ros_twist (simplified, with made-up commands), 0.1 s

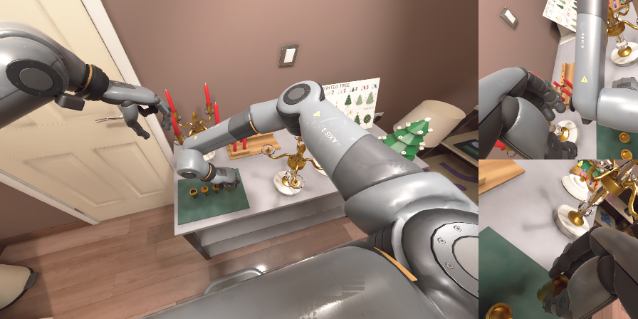R 472 -65 107, 0 -1 -100, 0 -100 1, 21, tips 17 27 123, 25 64 124, 6 65 124, -13 42 57. L 509 103 410, 2 -1 -100, -48 88 -2, 39, tips 17 -19 124, 26 -75 125, 6 -75 125, -13 -40 67. Base. Head -16 50. Camera 125 -20 683, 62 -18 -77, -27 -96 0

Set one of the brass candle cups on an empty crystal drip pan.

right_twist: {linear: {x: -0.002, y: -0.135, z: 0.193}, angular: {x: 0.00, y: 0.00, z: 0.00}}
right_gripper: {position: 0.005}
right_thumb: {thumb_x: 0.000, thumb_y: 0.000, thumb_z: 0.000}
right_index: {index_x: 0.000, index_y: 0.000, index_z: 0.000}
right_middle: {middle_x: 0.000, middle_y: 0.000, middle_z: 0.000}
right_ring: {ring_x: 0.000, ring_y: 0.000, ring_z: 0.000}
left_twist: {linear: {x: 0.000, y: 0.000, z: 0.000}, angular: {x: 0.00, y: 0.00, z: 0.00}}
left_gripper: {position: 0.039}
left_thumb: {thumb_x: 0.000, thumb_y: 0.000, thumb_z: 0.000}
left_index: {index_x: 0.000, index_y: 0.000, index_z: 0.000}
left_middle: {middle_x: 0.000, middle_y: 0.000, middle_z: 0.000}
left_ring: {ring_x: 0.000, ring_y: 0.000, ring_z: 0.000}
cmd_vel: {linear: {x: 0.000, y: 0.000}, angular: {z: 0.00}}
head: {pan: 0.00, tilt: 0.00}
